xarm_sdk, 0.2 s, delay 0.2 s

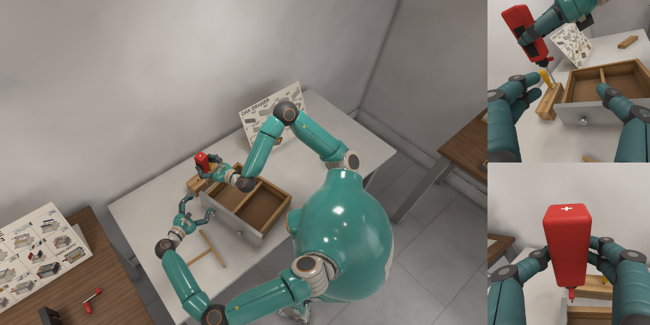R 593 -41 352, 94 -22 -24, -23 -97 1, 35, tips 0 -26 144, 12 26 146, -12 26 146. L 535 109 298, -4 -98 -21, -93 11 -34, 73, tips 0 46 146, 12 -45 147, -12 -45 147. Base. Camera 114 602 1403, 25 -55 -80, -92 -39 -2
right.set_servo_cartesian([593.5, -40.9, 352.4, 177.0, -76.1, -10.3])
right.set_gripper_position(234)
right.move_thumb(0.0, -25.7, 144.4)
right.move_index(11.5, 26.2, 146.4)
right.move_middle(-11.5, 26.2, 146.2)
left.set_servo_cartesian([535.3, 108.5, 297.6, -121.7, -66.1, -152.8])
left.set_gripper_position(494)
left.move_thumb(0.0, 45.8, 145.6)
left.move_index(11.5, -44.5, 146.7)
left.move_middle(-11.5, -44.6, 146.8)
base.move(0.0, 0.0, 0.0)

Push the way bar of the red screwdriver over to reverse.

right.set_servo_cartesian([548.8, -11.0, 345.3, 176.8, -76.7, -6.6])
right.set_gripper_position(137)
right.move_thumb(0.0, 15.2, 120.3)
right.move_index(11.5, -9.8, 130.4)
right.move_middle(-11.5, -9.8, 130.2)
left.set_servo_cartesian([558.8, 61.6, 291.7, -91.3, -65.5, -187.8])
left.set_gripper_position(499)
left.move_thumb(0.0, 46.1, 145.6)
left.move_index(11.5, -45.5, 146.7)
left.move_middle(-11.5, -45.5, 146.7)
base.move(-0.1, -0.1, 0.0)
